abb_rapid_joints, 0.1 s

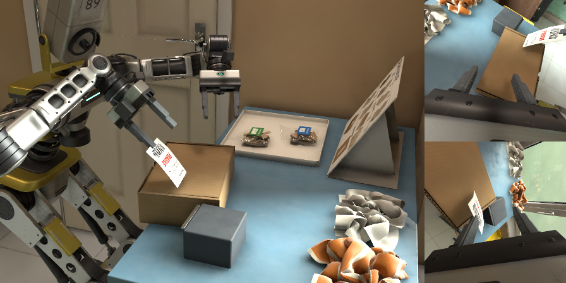R joints 106 60 -69 133 -105 92 -24, 425 -198 221, 74 5 -67, 67 5 75, 70. L joints 89 37 -62 100 -84 72 -2, 491 34 195, 29 -64 -71, -91 -41 0, 70. Torso joints 230. Base. Camera 930 -1189 717, -32 85 -42, 93 36 1
T_ROB_R: MoveAbsJ [106.5,60.2,-69.1,132.9,-104.8,92.2,-23.7], vmax, fine, tool0;
T_ROB_R: g_MoveTo 70.1;
T_ROB_L: MoveAbsJ [89.4,37.0,-62.1,99.6,-84.0,72.4,-1.8], vmax, fine, tool0;
T_ROB_L: g_MoveTo 70.2;
Set_torso [230.1];
Set_base [0.0,0.0,0.0];

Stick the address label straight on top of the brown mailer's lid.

T_ROB_L: MoveAbsJ [89.4,36.8,-62.3,99.7,-84.3,72.3,-1.3], vmax, fine, tool0;
Set_base [-0.1,0.0,0.0];
